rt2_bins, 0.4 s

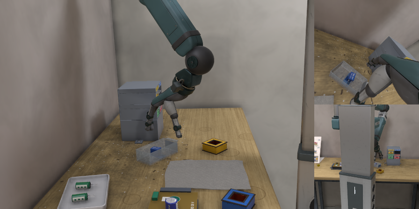R 331 -35 72, 3 8 -100, 95 -31 0, 96, tips 15 -12 123, 22 106 124, 4 107 125. Base. Camera -73 813 386, 43 -87 -24, -90 -43 -6

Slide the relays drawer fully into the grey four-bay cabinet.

0 127 128 119 128 128 128 63 128 141 129 127 114 130 128 119 129 128 128 128
